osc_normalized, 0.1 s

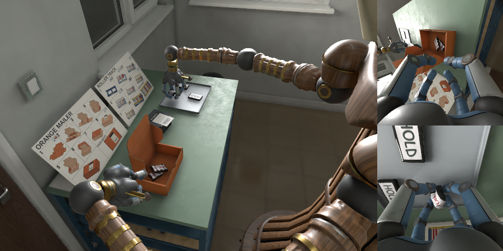R 839 -566 856, 0 0 -100, 80 60 0, 31, tips 0 -25 178, 20 0 177, 0 25 178, -24 1 178. L 747 204 1024, -3 -71 -71, -68 53 -50, 34, tips 0 27 178, 26 0 178, 0 -27 179, -27 0 179. Base. Camera 410 681 1783, 20 -72 -67, -97 -25 -2

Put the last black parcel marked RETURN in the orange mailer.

[-0.049, 0.030, 0.051, -0.001, -0.004, 0.014, 0.84, 0.000, 0.000, 0.000, 0.000, 0.000, 0.000, 0.000, 0.000, 0.000, 0.000, 0.000, 0.000, 0.000, 0.000, 0.000, 0.000, 0.000, 0.000, 0.65, 0.000, 0.000, 0.000, 0.000, 0.000, 0.000, 0.000, 0.000, 0.000, 0.000, 0.000, 0.000, 0.000, 0.000, 0.000]
